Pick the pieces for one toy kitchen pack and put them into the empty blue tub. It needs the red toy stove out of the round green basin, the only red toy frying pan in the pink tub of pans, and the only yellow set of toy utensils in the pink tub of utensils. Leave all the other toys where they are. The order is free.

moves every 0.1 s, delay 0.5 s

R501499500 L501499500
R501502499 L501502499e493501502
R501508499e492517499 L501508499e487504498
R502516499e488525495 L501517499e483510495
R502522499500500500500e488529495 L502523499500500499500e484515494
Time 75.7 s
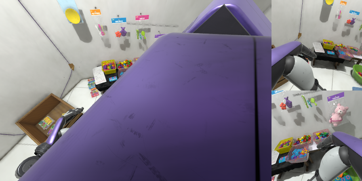C559 R534690394424564509515503599168t526482716i537682718m507683719r478684713l451681680e662604267 L398687293561565544553508416168t526518716i537318718m507317719r478316713l451319680e432664129

R501526499e487531496 L501526499e485517495
R501524499e487530497 L501524499e487517497
R501521500e489528498 L500521499e490518498
R500518500e490526499 L500518499e491518500
R500518499e491525499 L500517499e490518500
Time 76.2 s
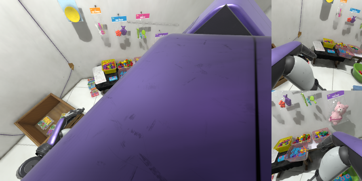C559 R536691393425565509515503599168t526481716i537682718m507683719r478684713l451681680e662603265 L400689292561566544553507415168t526518716i537318718m507317719r478316713l451319680e430662126

R501519499e490526498 L500518499e490518500
R501519500e490526498 L500519500e489518500
R500519500e491526500 L500518501e488518500
R500518500e490526499 L500517500e487518500
R500515501e490525498 L499513500e486517499
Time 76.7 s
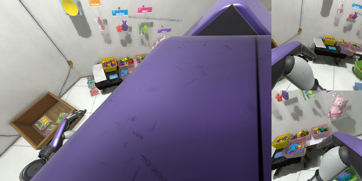C559 R540691390424565509515503599168t526481716i537682718m507683719r478684713l451681680e662603259 L404689289562565544553507415168t526518716i537318718m507317719r478316713l451319680e429659119

R499508501e491521498 L498506501e485512499
R499501501e492515498 L499500501501500501500e488504500
R500499500 L500497500
hold
hold
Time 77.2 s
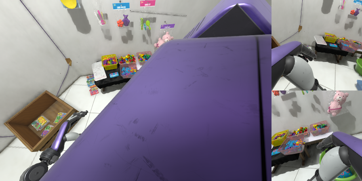C559 R544690387424565509515504599168t526481716i537682718m507683719r478684713l451681680e663600255 L409688286562565544553506416168t526518716i537318718m507317719r478316713l451319680e428656114

hold
hold
Ri497500500m500478499r500492501l500499500
Ri494500500m500431482r500452497l502474510
Ri492500499m502405441r502398458l508421502
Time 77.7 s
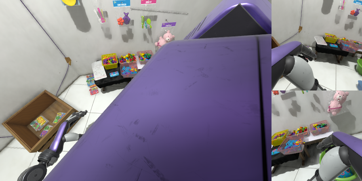C559 R545688387424565509515503599168t526481716i537682718m507683719r478684713l451681680e663600253 L409685285561566545553508416168t526518716i537318718m507317719r478316713l451319680e425655111

Ri493501499m504429418r504405415l513395459
Rm503471439r510455419l512427419
R500499500501500501500r502492455l506479434
Ri500499500m500499493r499499491l501502468
Rr500499493l502501491
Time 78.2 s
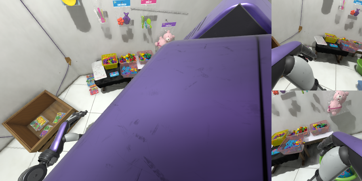C559 R545688387425565509515504599136t526482716i530682718m508605692r472617703l450639691e663600253 L409685285561565545553508416168t526518716i537318718m507317719r478316713l451319680e425656111

R503500503501499499500t500506502i500494502m500500499l502500496
R511502511503498495500t500512502i500486502r500501496
R519503520505497491500i500483502
R526504527507495488500t500511500i500489500
R530505531509494485500t500509499i500490499
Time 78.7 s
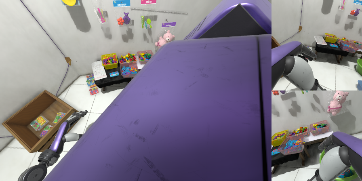C559 R545688387424564509515503599122t526481716i527682717m510576630r483570620l463568606e663600253 L409685285561565545553508416168t526518716i537318718m507317719r478316713l451319680e425656111

R531505533509495485500t500509499i500490499
R531506533509496485500t499511500i499489500
R531506533510496484500t499513500i499486500
R531506533510496484500t500512500i500487500
R530506533510496484500t500511500i500488500
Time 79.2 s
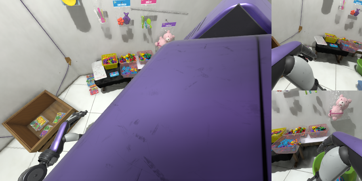C559 R556690399436576511506490599093t527499718i527661720m511576630r483570616l463568605e668598263 L409685285561565545553508416168t526518716i537318718m507317719r478316713l451319680e425656111

R530506532510495484500t500511500i500488500
R531506532510495484500t500510500i500488500
R531507532510496485500t500510500i500490500
R531508532510496485500t500510500i500495500
R529507529509496485500t500510500i500497500
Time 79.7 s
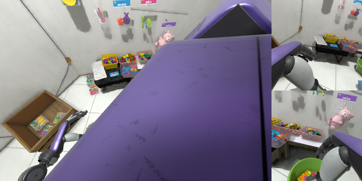C559 R573694416456588519492476597067t526516718i526641719m511576630r483570616l463568605e672596274 L409685285561565545553508416168t526518716i537318718m507317719r478316713l451319680e425656111

R522505523508498489500t500502500i500495500m500500499r500500499l500500499
R514503515506499493500t501500500i500499500m500500501
R507502506503500496500t500504500i500496500m500501500
Rt500504500i500501500m500500501
Rl501500500
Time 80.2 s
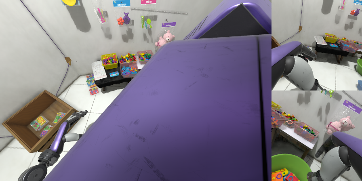C559 R593699436482593532471464589041t526534718i526627719m511576630r483570616l463568605e674597287 L409685285561565545553508416168t526518716i537318718m507317719r478316713l451319680e425656111

hold
R499502500500502499500
R496508500497504499500e494513507
R493515500494507498500e490520511
R491520500492510497500e484529512
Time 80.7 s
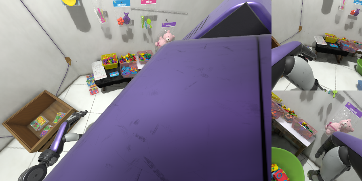C559 R597700441487592536467462586037t526538718i527625720m511576630r483570615l463568604e673599288 L409685285561565545553508416168t526518716i537318718m507317719r478316713l451319680e425656111

R489523499492511496500e479535514
R488525499491512495500e476538516
R488526500491512495500
R488525501491511495500
R489525500491511496500
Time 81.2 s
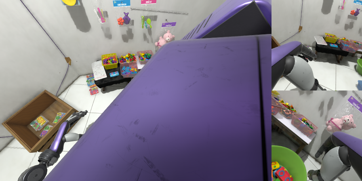C559 R595705441492595531474468591037t526538718i527626720m511576630r483570615l463568604e670604288 L409685285561565545553508416168t526518716i537318718m507317719r478316713l451319680e425656111

R489525500491511496500
R489523500491510496500
R491518501493508496500
R495511501495505497500
R498505500
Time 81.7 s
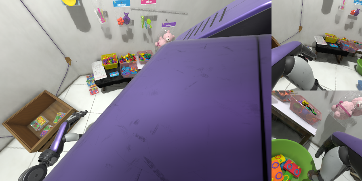C559 R589720440505599514495486599037t526538718i527626720m511576630r483570615l463568604e657623294 L409685285561565545553508416168t526518716i537318718m507317719r478316713l451319680e425656111

hold
hold
R500499500500500500500
hold
hold
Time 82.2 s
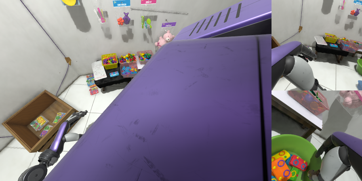C559 R586730439511599500510499599037t526538718i527626720m511576630r483570615l463568604e644636304 L409685285561565545553508416168t526518716i537318718m507317719r478316713l451319680e425656111

R494507502500497501500e500499510
R488516504499493503500e502497516
R483523506498489504500
R480526507499488504500
R480527508500488505500
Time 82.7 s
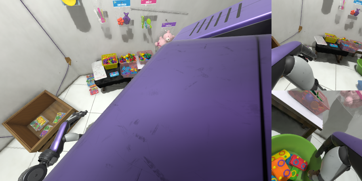C559 R586730439512599500510499599037t526538718i527626720m511576630r483570615l463568604e644637305 L409685285561565545553508416168t526518716i537318718m507317719r478316713l451319680e425656111

R482528507500489505500
R488526504500494504500
R495524502501498503500
R499519500
R499513499
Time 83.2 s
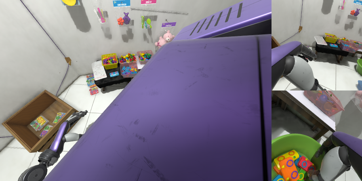C559 R576743442507600498490503599037t526538718i527626720m511576630r483570615l463568604e646634315 L409685285561565545553508416168t526518716i537318718m507317719r478316713l451319680e425656111

R500507499
R501505500
hold
R500500500
hold
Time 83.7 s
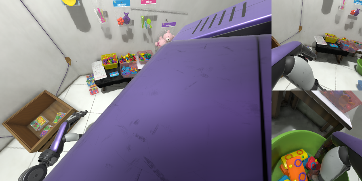C559 R572756443503600497484503599037t526538718i527626720m511576630r483570615l463568604e643636319 L409685285561565545553508416168t526518716i537318718m507317719r478316713l451319680e425656111

Rt500507500i500496500
Rt500508500i500488500
Rt500508500
R500499500t500505499i500498499m500500499
Rt501512498i501494498m500500496r500501496l500501497
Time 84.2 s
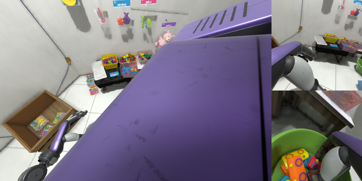C559 R572757443503600498484502599037t526538718i527626720m511576630r483570615l463568604e642637318 L409685285561565545553508416168t526518716i537318718m507317719r478316713l451319680e425656111

Rt501517496i501488496m500499494r500500495l501500495
Rt501517496i501485496m500499494r500500495l501501496
Rt501517496i502484496m500500494r500500495l501501496
Rm500500494r500501495l501501496
Ri502484497m500500495r499501495l501501496
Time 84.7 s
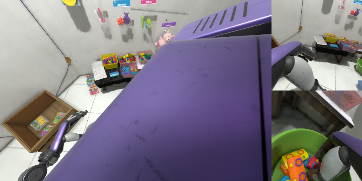C559 R572757443503600498484502599030t526542718i527622720m511576630r483570615l463568604e642637318 L409685285561565545553508416168t526518716i537318718m507317719r478316713l451319680e425656111

Rm500500495r499501495l500501496
Rm500500495r499501495l500501496
Rm500501495r500501495l500501496
hold
R501498500m500502497r500502498l500502498
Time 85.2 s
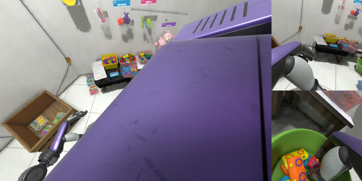C559 R572757443503600498484502599028t527544718i527622719m511575619r483571606l463570596e642637318 L409685285561565545553508416168t526518716i537318718m507317719r478316713l451319680e425656111

hold
Rm500502498r499503499
R500500500
hold
R500498500
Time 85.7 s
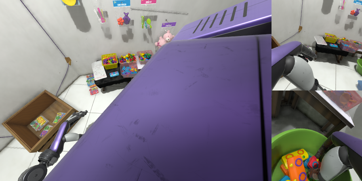C559 R572757443503600498484502599029t527545717i527622719m511577611r483572599l462573590e642637318 L409685285561565545553508416168t526518716i537318718m507317719r478316713l451319680e425656111

R500496500
R501491500
R501487499
R501479499e507492505
R500471499e511489506
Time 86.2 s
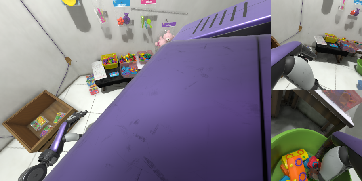C559 R572757443503600498484502599030t527545717i527622719m511579609r482575598l461574589e642637318 L409685285561565545553508416168t526518716i537318718m507317719r478316713l451319680e425656111

R501464500e512487507
R502463499e512486508
R500468499e511487510
R500476499
R501486499
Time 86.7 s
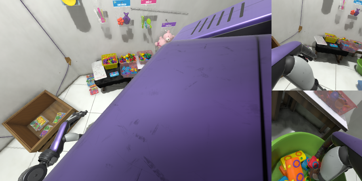C559 R572747443503600499484501599030t526545717i527622719m511579609r482575598l461574589e646633317 L409685285561565545553508416168t526518716i537318718m507317719r478316713l451319680e425656111

R500493501
hold
hold
hold
R500485499
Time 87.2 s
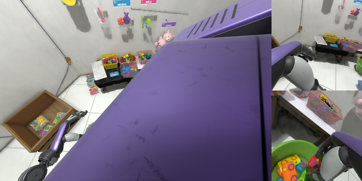C559 R573733443503600499484501599030t526545717i527622719m511579609r482575598l461574589e652627317 L409685285561565544553508416168t526518716i537318718m507317719r478316713l451319680e425656111

R499470496501499500500
R496459485504497500500
R492461472507495499500
R488473459511492499500
R486486451513491499500e501502440
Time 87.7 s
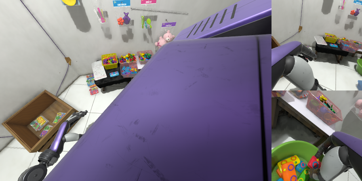C559 R573731443503600498484502599030t526545717i527622719m511579609r482575598l461574589e653626318 L409685285561565545553508416168t526518716i537318718m507317719r478316713l451319680e425655111

R485495447514490499500e503494443
R483497446514490499500e507485452
R483501445511489500500e501487454
R483505444507488500500e498489456
R483509446503488499500e505484475
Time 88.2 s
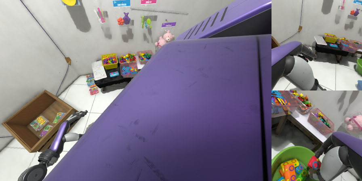C559 R569713430504599513475488596030t526545717i527623719m511579609r482575598l461574589e658622303 L409685285561565544553508416168t526518716i537318718m507317719r478316713l451319680e425656111

R482512447500489498500e512481494 L500499500
R483515449497489498500e515482507
R484518450494489498500e516484518
R483521452490489497500e521486534
R483522454488489496500e524488549
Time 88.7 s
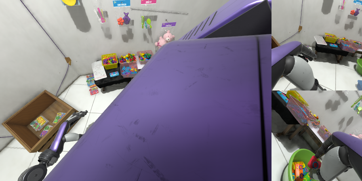C559 R560712402502593537456468584030t526545717i527623719m511579609r482575598l461574589e658617268 L409685285561565544553507416168t526518716i537318718m507317719r478316713l451319680e425655111

R484524455486489495500e524491564
R484524456485490495500e520495572
R487521464486491496500
R490516474489493497500
R494508485492496499500
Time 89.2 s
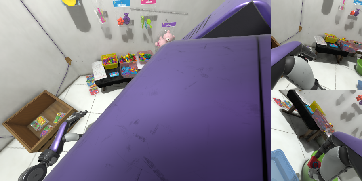C559 R550721375502595532438476575030t526545717i527622719m511579609r482575598l461574589e661609262 L409685285561565545553508416168t526518716i537318718m507317719r478316713l451319680e425656111

R498502494
hold
hold
R501509500499499501500
R501519499
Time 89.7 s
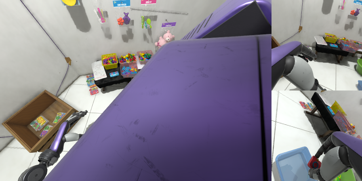C559 R544733355509599514427497568030t526545717i527622719m511579609r482575598l461574589e668608287 L409685285561565545553508416168t526518716i537318718m507317719r478316713l451319680e425656111

R500528499499499501500
R500532499
R501533500e486520502
R500531500e486520501
R500530499
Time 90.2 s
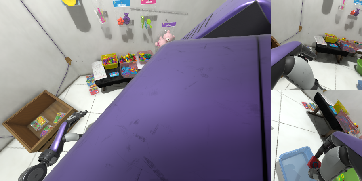C559 R544738354508599511426498567030t526545717i527622719m511579609r482575598l461574589e667609289 L409685285561565545553508416168t526518716i537318718m507317719r478316713l451319680e425656111

R500528499
R500521499
R500515499
R501509500
R500505500
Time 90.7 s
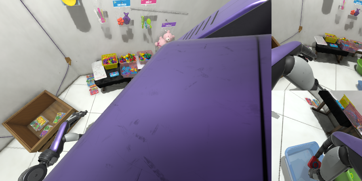C559 R544756354507599510425499566030t526545717i527622719m511579609r482575598l461574589e661618288 L409685285561565545553508416168t526518716i537318718m507317719r478316713l451319680e425656111

hold
hold
hold
R500500500t501508499i501492499
Rt501500500i500499500l500500501
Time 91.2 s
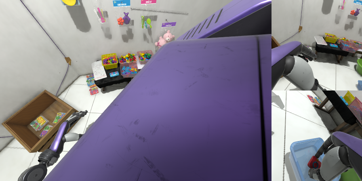C559 R543764354507599511425498566030t526545717i527622719m511579609r482575598l461574589e657622285 L409685285561565545553508416168t526518716i537318718m507317719r478316713l451319680e425656111

Rt500498500i500501500l500500501
Rt500498500i500502500l501500500
Rt500497500i500504500l501500499
Rt500497500
Rt500496500i500501500m500498506r500499503l501498503
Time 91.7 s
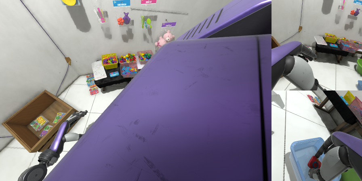C559 R543764354507599511425498566031t526544718i527623720m511579609r482575598l461574590e657623285 L409685285561565545553508416168t526518716i537318718m507317719r478316713l451319680e425656111

Rt500497500m500497512r501494506l500498506
Rt500498500m500497513r501497510l501496509
Rm500500511r500499506l500499504
Rm500501508r500500504l502497506
Rm500500504r499500504l502498505
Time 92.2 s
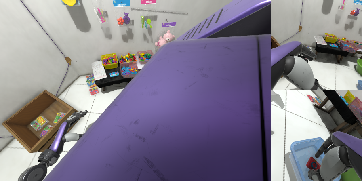C559 R543764354507599511425498566037t526540718i526628720m511579610r482575598l461574589e657623285 L409685285561565545553508416168t526518716i537318718m507317719r478316713l451319680e425656111

Rm500500503
Rr500500504l500500503
Rr500500504
R501493500
R501482500
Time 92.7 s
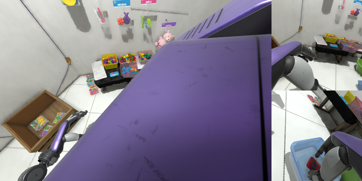C559 R543764354507599511425498566038t526537718i527627720m511576628r483570609l462568600e657623285 L409685285561565545553508416168t526518716i537318718m507317719r478316713l451319680e425656111

R500469500e512486515
R500460500e515482519
R500455501
R500454502500499499500
R499452507502498500500
